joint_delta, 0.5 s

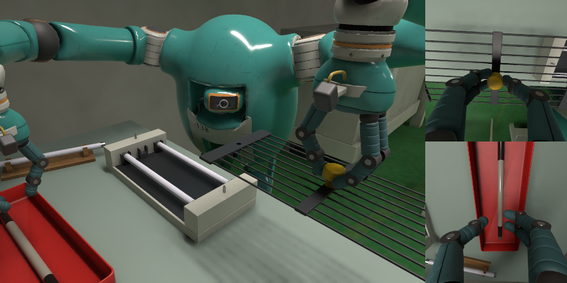R joints 115 51 -75 67 97 -94 58, 628 -173 112, 0 0 -100, 96 -30 0, 26, tips 0 -22 146, 12 21 147, -12 21 147. L joints 119 84 -71 97 -73 101 -72, 507 305 203, 1 -1 -100, -41 -91 0, 17, tips 0 18 145, 12 -15 146, -12 -17 146. Torso joints 393. Base. Camera 874 281 406, -83 -34 -44, -38 93 1

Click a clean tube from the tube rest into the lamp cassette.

R455658538712518496346501t500500500i500500500m500500500 L501500500499500501500485t500477489i500515494m500522489
